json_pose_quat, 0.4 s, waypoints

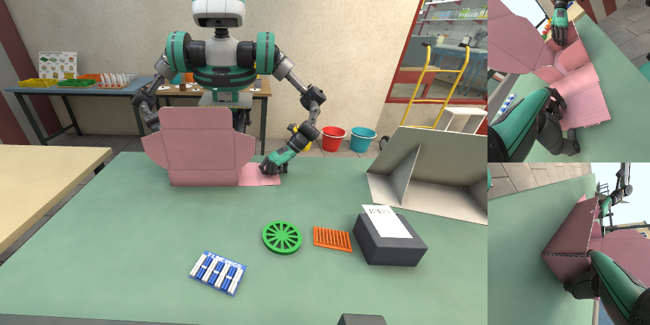R 499 -132 801, 60 -2 -80, -1 100 -4, 4, tips 11 42 124, 21 61 124, 4 62 124, -12 63 122, -27 64 109. L 467 257 778, 3 -8 -100, -34 94 -8, 26, tips 16 -18 107, 16 -75 107, 6 -44 75, -10 -40 66, -21 -39 59. Base. Camera 1207 198 1297, -84 -7 -53, -8 100 1
{"right": {"position": [0.499, -0.132, 0.801], "rotation": [0.316, -0.009, 0.949, -0.016], "gripper": 0.004, "thumb": [0.011, 0.042, 0.124], "index": [0.021, 0.061, 0.124], "middle": [0.004, 0.062, 0.124], "ring": [-0.012, 0.063, 0.122], "little": [-0.027, 0.064, 0.109]}, "left": {"position": [0.467, 0.257, 0.778], "rotation": [0.007, -0.175, 0.984, -0.039], "gripper": 0.026, "thumb": [0.016, -0.018, 0.107], "index": [0.016, -0.075, 0.107], "middle": [0.006, -0.044, 0.075], "ring": [-0.010, -0.040, 0.066], "little": [-0.021, -0.039, 0.059]}, "base": [0.000, 0.000, 0.000]}

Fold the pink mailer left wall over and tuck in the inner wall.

{"right": {"position": [0.499, -0.132, 0.790], "rotation": [0.314, -0.012, 0.949, -0.018], "gripper": 0.000, "thumb": [0.018, 0.067, 0.113], "index": [0.020, 0.052, 0.122], "middle": [0.004, 0.059, 0.123], "ring": [-0.012, 0.059, 0.121]}, "left": {"position": [0.468, 0.252, 0.776], "rotation": [0.005, -0.174, 0.984, -0.042], "gripper": 0.027, "index": [0.016, -0.076, 0.107], "middle": [0.007, -0.044, 0.075], "ring": [-0.009, -0.040, 0.066]}}
